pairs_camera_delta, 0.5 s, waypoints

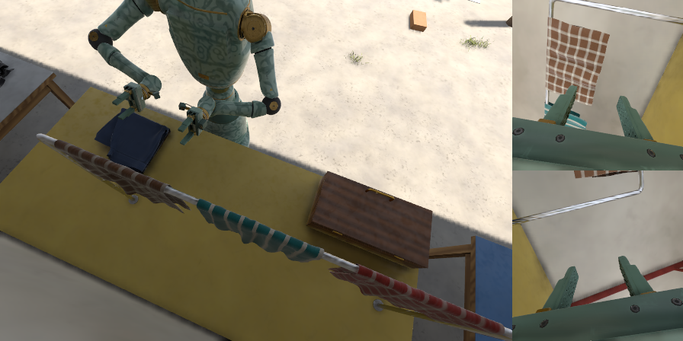R -545 -242 925, -34 71 -61, 15 -60 -78, 61. L -285 -136 903, -35 71 -61, -15 60 79, 61. Base. Camera 1073, 6 -40 -92

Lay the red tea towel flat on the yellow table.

R: position x=+0 y=+0 z=+0 | L: position x=+0 y=+0 z=+0 | base forward=+16 left=+131 turn_left=+0.1
